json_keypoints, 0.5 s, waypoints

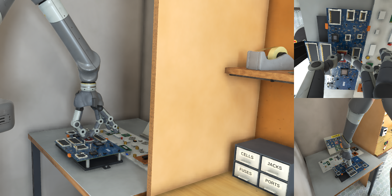R 498 -96 72, 0 0 -100, 86 -50 0, 7, tips 0 -16 176, 30 111 167, 0 14 178, -30 112 167. Base. Camera -464 -777 437, 90 40 -18, 41 -91 4
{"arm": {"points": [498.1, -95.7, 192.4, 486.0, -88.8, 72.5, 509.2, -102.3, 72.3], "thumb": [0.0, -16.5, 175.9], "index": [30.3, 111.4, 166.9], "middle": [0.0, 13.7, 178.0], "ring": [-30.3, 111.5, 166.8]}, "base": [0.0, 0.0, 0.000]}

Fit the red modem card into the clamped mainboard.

{"arm": {"points": [497.7, -95.3, 177.6, 488.1, -90.0, 57.7, 505.4, -100.1, 57.5], "thumb": [0.0, -12.0, 174.5], "index": [30.3, 111.1, 167.2], "middle": [0.0, 8.6, 176.8], "ring": [-30.3, 111.2, 167.0]}, "base": [0.0, 0.0, 0.001]}
